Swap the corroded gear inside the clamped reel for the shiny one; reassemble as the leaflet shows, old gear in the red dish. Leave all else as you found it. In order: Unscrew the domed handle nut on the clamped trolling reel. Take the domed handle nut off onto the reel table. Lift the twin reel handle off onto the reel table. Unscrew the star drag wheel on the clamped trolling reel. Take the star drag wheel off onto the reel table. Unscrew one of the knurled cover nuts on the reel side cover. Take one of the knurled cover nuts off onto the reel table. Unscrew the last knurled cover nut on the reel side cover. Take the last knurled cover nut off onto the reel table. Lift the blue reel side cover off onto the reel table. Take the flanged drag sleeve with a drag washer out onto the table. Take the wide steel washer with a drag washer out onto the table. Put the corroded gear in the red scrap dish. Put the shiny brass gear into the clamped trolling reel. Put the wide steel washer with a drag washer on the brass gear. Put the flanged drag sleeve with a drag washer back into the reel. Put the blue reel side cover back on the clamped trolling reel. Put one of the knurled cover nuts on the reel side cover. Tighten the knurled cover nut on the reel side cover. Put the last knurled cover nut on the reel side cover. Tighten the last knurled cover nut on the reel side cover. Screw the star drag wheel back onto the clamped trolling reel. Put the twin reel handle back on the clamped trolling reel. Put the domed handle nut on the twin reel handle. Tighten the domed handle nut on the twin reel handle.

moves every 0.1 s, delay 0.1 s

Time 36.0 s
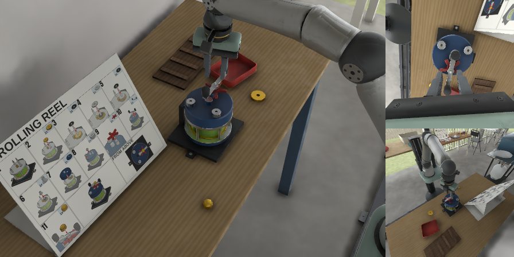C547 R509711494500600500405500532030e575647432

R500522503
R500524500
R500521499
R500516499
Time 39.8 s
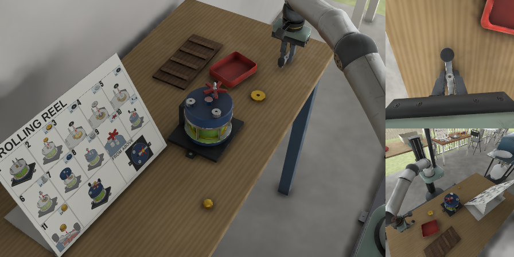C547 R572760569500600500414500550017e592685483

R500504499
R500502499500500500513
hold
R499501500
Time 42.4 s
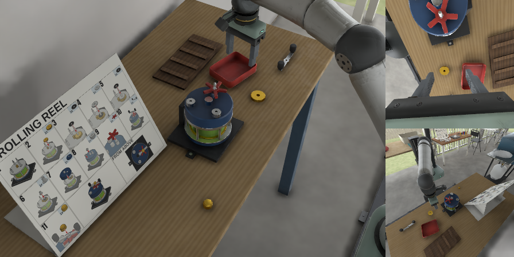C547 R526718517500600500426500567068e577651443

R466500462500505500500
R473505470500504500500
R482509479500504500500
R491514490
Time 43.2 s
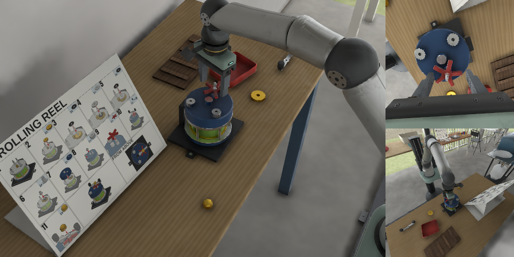C547 R509726497501600500433501574068e570651433

hold
hold
R504500506500501500500
R507500513500502500500
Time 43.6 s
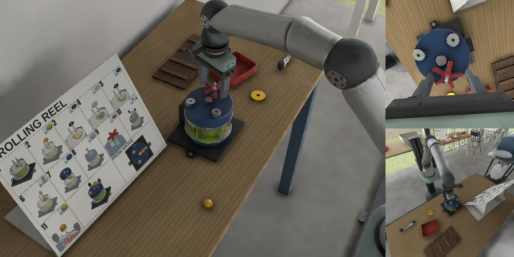C547 R509727497500600500433501574068e570651433

R507500519500502500500
R506500525501502500500
R499500526501502500500
R491500521
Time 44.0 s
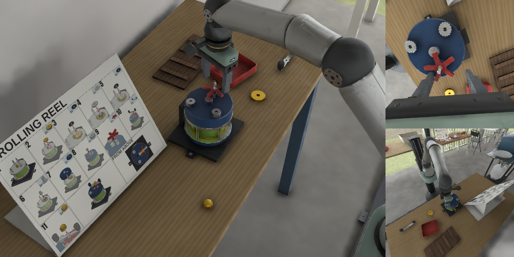C547 R511727505500600499435501576068e569653438

R484501516501501500500
R481500510501502500500
R478500502500502500500
R478500496500503501500
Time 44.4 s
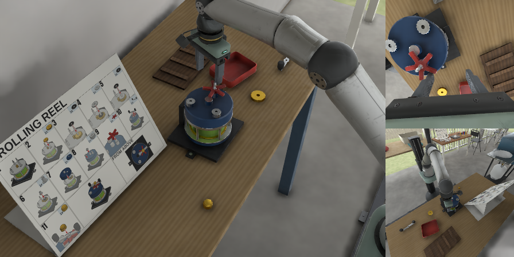C547 R505727512501600500437500578068e564662444

R481500490
R486500485500502500500
R492500481500502500500
R498500479500502500500
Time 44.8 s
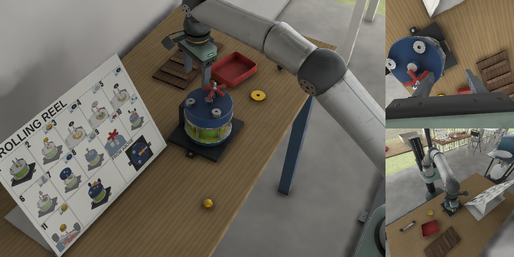C547 R497727508500600500440500580068e561666444

R505499478500502500500
R511499481500502500500
R517499486500503500500
R521499491
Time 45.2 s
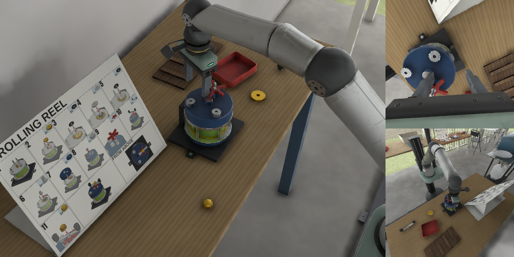C547 R499727499500600500442500582068e563658436

R523500498499502500500
R522500505499502500500
R519500512500502500500
R516499517500502500500
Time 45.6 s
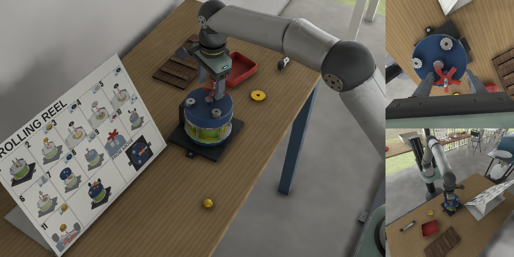C547 R508727498500600500445500584068e569651433

R510500521500502499500
R502500523500502499500
R494500522500502500500
R490500519500502500500
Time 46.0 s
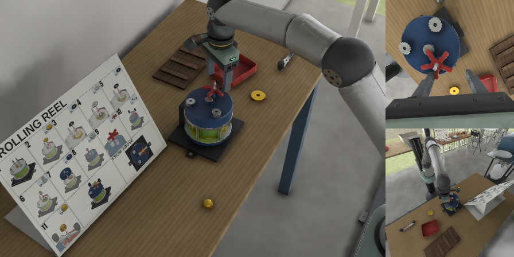C547 R512726506500600500448500585068e569654438

R484500514500502500500
R480501509500502500500
R479501502501502500500
R479500495501502501500
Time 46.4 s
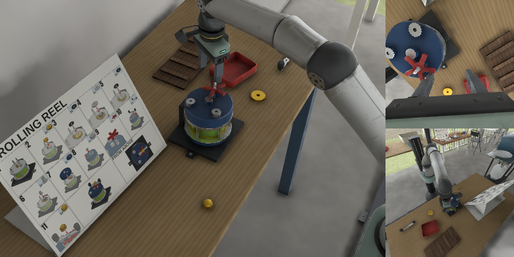C547 R506726513500600500451501587068e564662444

R481499487500502501500
R486500483500503500500
R493500480
R499499478500502500500
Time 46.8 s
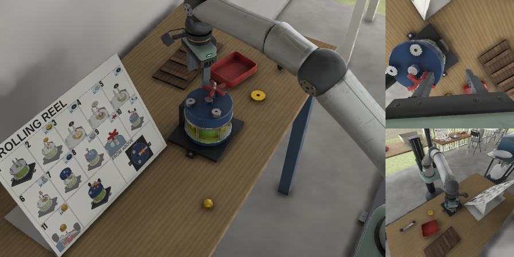C547 R498726508500600500454500589068e561665443

R507500480
R513500482499502500500
R518499486500503500500
R521499492500503500500
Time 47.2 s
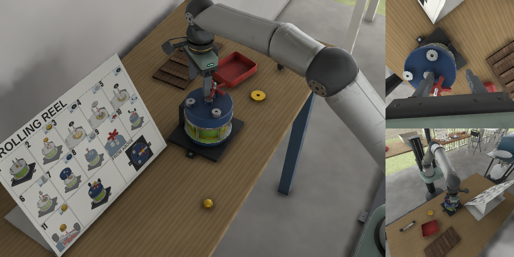C547 R500726499500600500456500590068e563657435

R522499500
R522500507500502500500
R519500513500502500500
R515500517499502499500
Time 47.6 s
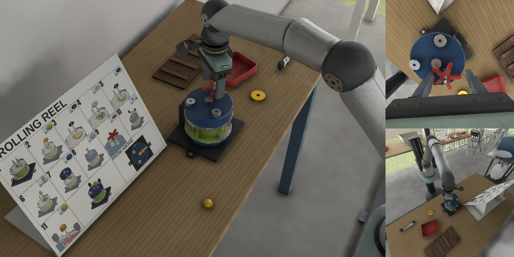C547 R510726499499600500460499592068e569651432

R508500522500502499500
R502500523500502500500
R494500521500502500500
R488500518500502500500
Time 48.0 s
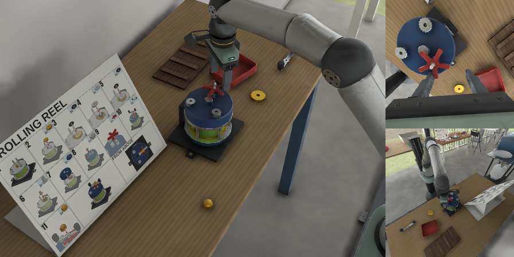C547 R514726507500600500463500593068e569654437

R483500513500502500500
R480500508501502500500
R478501501501502500500
R479500494500502500500
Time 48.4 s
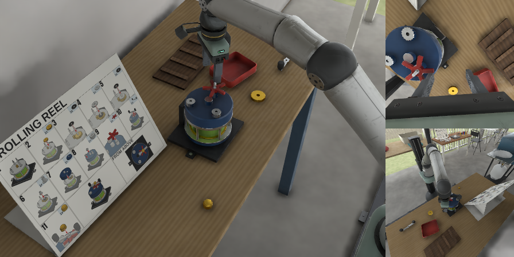C547 R507726513500600500466500594068e564662444

R483500487500502500500
R488500482500502500500
R494499479500502501500
R500500478500502501500
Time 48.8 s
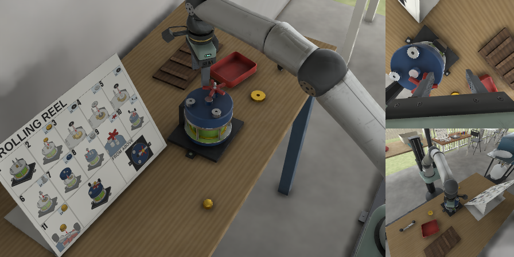C547 R499726508501600500468500595068e561665442

R508500479500502500500
R513500482500502500500
R519499488500503500500
R522499493
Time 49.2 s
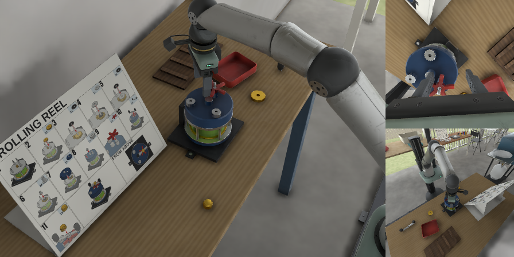C547 R502726500500600500471500596068e564656434

R523500501499502499500
R521500506499502500500
R513500506500502500500
hold
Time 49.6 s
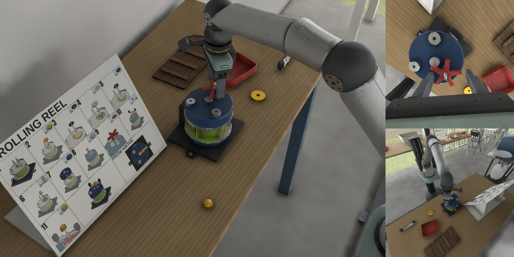C547 R511726499500600500475500597068e569651432

hold
hold
R505499508
R509500517500501500500
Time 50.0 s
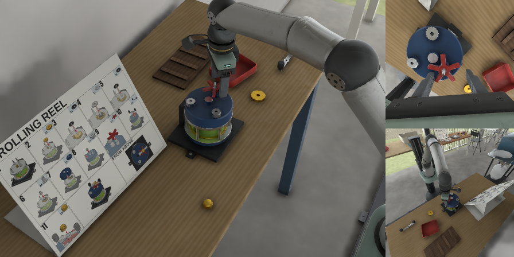C547 R513726500500600500476500597068e570650432

R507500523500502500500
R501500523500502500500
R493500521500502500500
R487500517500502500500
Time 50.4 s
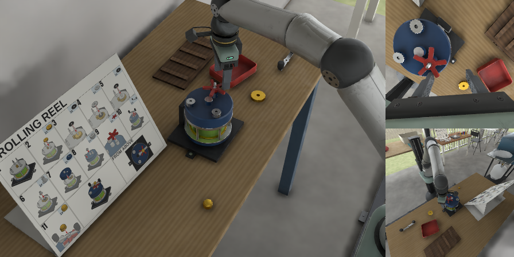C547 R515726508500600500478500598068e569654437

R482501511500502500500
R480500506501502500500
R479500499501502500500
R480500492500502500500
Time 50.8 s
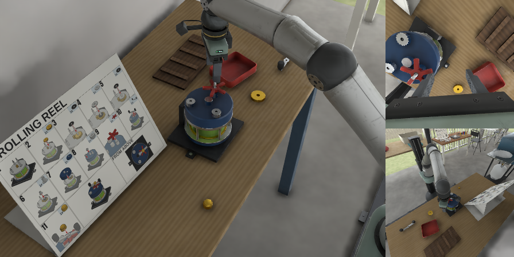C547 R508726514500600500481500598068e564662443

R483500486500503501500
R488500482
R496500479500502500500
R502500478500502500500
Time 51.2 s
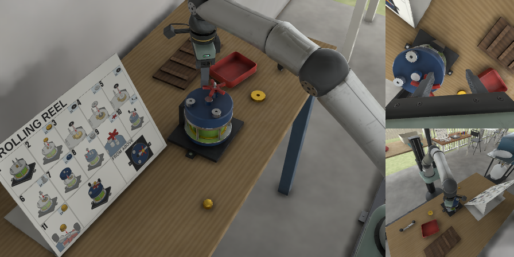C547 R501726508500600500484500599068e561663441

R509499479500502500500
R514499483500503500500
R516499489
R517500494499501500500
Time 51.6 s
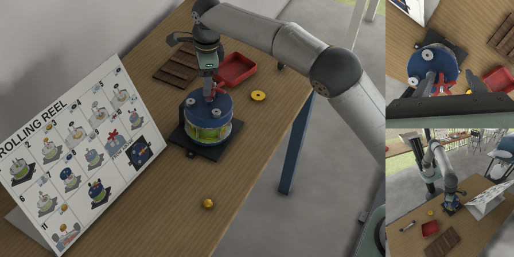C547 R504726500500600501488499599068e564655433

R514500498499501500500
R509500501
R503500500
R500500499
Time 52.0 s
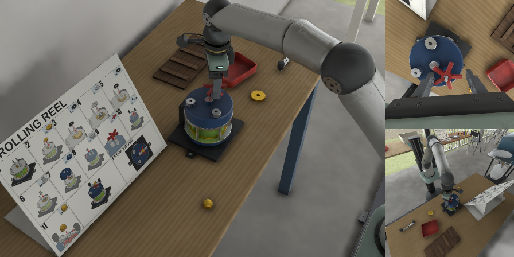C547 R510726498499600500489500599068e568651431

R498500499
hold
hold
R500499500500501500482
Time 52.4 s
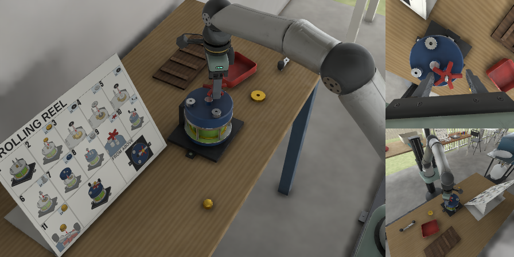C547 R509726498500600500489500599068e568651430

hold
hold
R500500500
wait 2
R499500500500480500460
